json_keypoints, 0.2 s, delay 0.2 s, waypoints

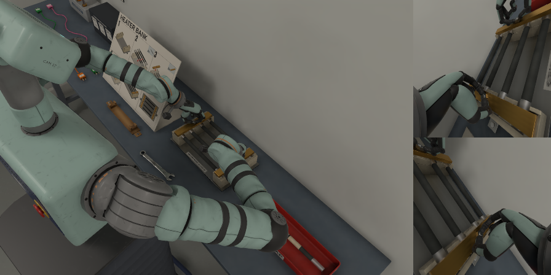R 453 -144 59, 0 1 -100, 100 8 0, 2, tips 15 28 90, 16 49 92, 6 37 53. L 488 87 59, 0 1 -100, -80 60 0, 3, tips 14 -28 90, 16 -49 92, 6 -38 53. Base. Camera -108 -540 1011, 46 44 -77, 68 -74 -1
{"right": {"points": [453.6, -144.9, 178.6, 442.1, -145.1, 58.7, 464.2, -143.4, 58.6], "thumb": [14.6, 28.0, 90.2], "index": [16.2, 48.5, 92.0], "middle": [5.6, 37.2, 53.2]}, "left": {"points": [487.7, 86.5, 178.8, 478.9, 94.2, 58.8, 497.4, 80.4, 58.8], "thumb": [14.3, -27.9, 90.0], "index": [16.0, -49.2, 91.6], "middle": [5.6, -37.9, 53.2]}, "base": [0.0, 0.0, 0.000]}

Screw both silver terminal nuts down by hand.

{"right": {"points": [452.3, -143.8, 179.0, 442.4, -142.8, 59.0, 462.3, -145.1, 59.0], "thumb": [16.1, 36.2, 85.9], "index": [17.3, 39.4, 86.2], "middle": [5.6, 37.4, 52.9]}, "left": {"points": [488.0, 87.4, 178.2, 480.3, 94.3, 58.3, 494.3, 80.0, 58.2], "thumb": [15.4, -35.8, 86.5], "index": [17.2, -39.4, 86.4], "middle": [5.6, -38.0, 53.1]}, "base": [0.2, -0.1, 0.001]}
